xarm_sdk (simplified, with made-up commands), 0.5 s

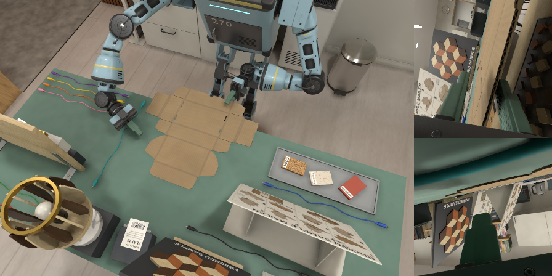R 668 -215 907, 33 90 -28, -94 35 1, 0. L 377 76 867, 99 -12 0, 0 -1 -100, 33. Base. Camera 1061 320 1913, -41 -22 -88, -38 92 -6
right.set_servo_cartesian([668.0, -215.0, 907.3, 178.5, 73.9, -111.9])
right.set_gripper_position(0)
left.set_servo_cartesian([376.7, 75.9, 867.3, -89.9, -0.7, -97.1])
left.set_gripper_position(255)
base.move(0.0, 0.0, 0.0)

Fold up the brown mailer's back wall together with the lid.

right.set_servo_cartesian([667.7, -214.7, 906.6, 178.2, 73.9, -112.1])
left.set_servo_cartesian([415.3, 47.6, 867.2, -89.8, -0.7, -91.1])
left.set_gripper_position(186)
